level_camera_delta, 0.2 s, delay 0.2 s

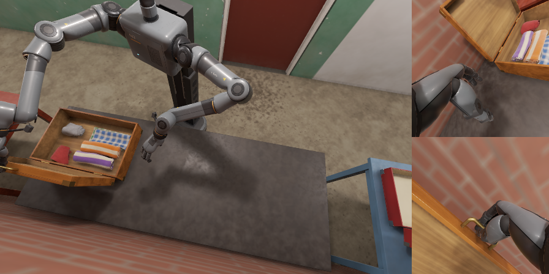R -756 743 183, -26 91 -33, -18 -38 -90, 0, tips 16 47 121, 24 54 123, 6 55 122, -14 61 120. L -250 963 333, -2 100 -4, 71 4 71, 78, tips 17 0 124, 28 -94 125, 6 -94 125, -17 -94 121. Base. Camera 1999, 2 92 39, 100 -3 0

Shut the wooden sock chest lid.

R502496515497501500500t507530483i498482491m500495496r501494498 L500499501500500500501t500500500i500500500m500500500r500500500 B500500500
